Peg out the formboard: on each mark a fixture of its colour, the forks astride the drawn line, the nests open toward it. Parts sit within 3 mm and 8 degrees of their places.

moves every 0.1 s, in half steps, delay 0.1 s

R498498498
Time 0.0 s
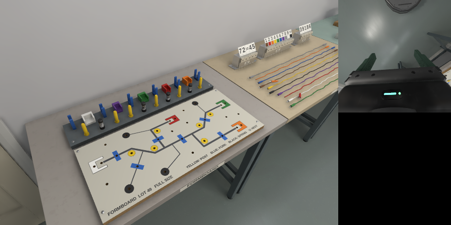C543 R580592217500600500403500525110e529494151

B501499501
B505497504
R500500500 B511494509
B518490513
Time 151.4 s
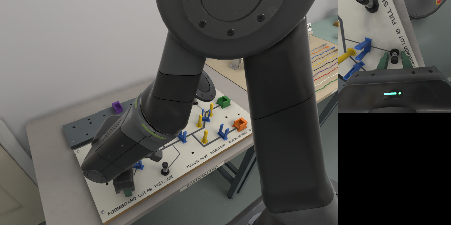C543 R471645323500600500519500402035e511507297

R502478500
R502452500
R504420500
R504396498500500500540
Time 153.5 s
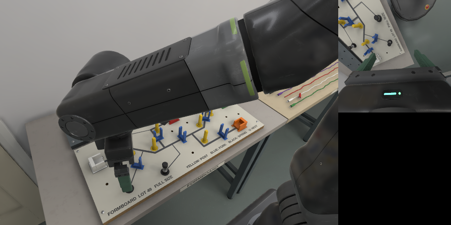C543 R476604317499600501519501402110e546492288

hold
R502500500
hold
hold
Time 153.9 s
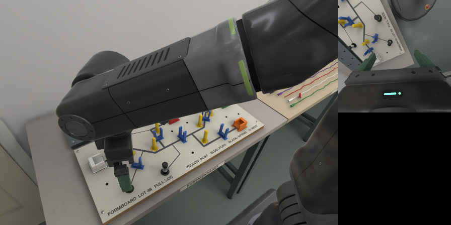C543 R475604317499600501519501402110e546492289

hold
hold
hold
hold
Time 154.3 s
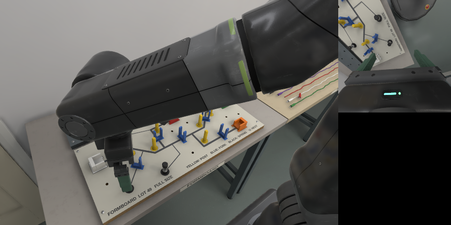C543 R475604317499600501519501402110e546492289

done
